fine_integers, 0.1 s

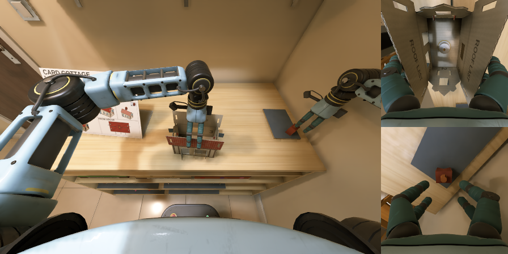R 472 -521 99, 0 0 -100, 58 -81 0, 54, tips 19 -35 131, 19 35 131, -19 35 132, -19 -35 131. L 419 -23 140, 0 0 -100, 99 -12 0, 112, tips 18 81 122, 19 -80 123, -19 -81 123, -19 81 122. Base. Head 0 54. Camera 127 -2 552, 59 0 -81, 0 -100 0
47209,-52066,9911,-29918,-9582,5,5388,1872,-3534,13136,1857,3475,13097,-1857,3543,13153,-1857,-3468,13141,41934,-2327,13993,-23513,-20791,18,11170,1817,8139,12180,1857,-8036,12274,-1857,-8095,12285,-1857,8064,12238,0,0,0,-8,9411

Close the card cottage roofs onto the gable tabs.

47209,-52067,9917,-29917,-9582,4,5392,1871,-3553,13138,1857,3509,13100,-1857,3574,13155,-1857,-3501,13144,41942,-2330,13740,-23523,-20787,10,11170,1817,7639,12480,1857,-7436,12574,-1857,-7395,12585,-1857,7364,12538,0,8,1,-14,9405
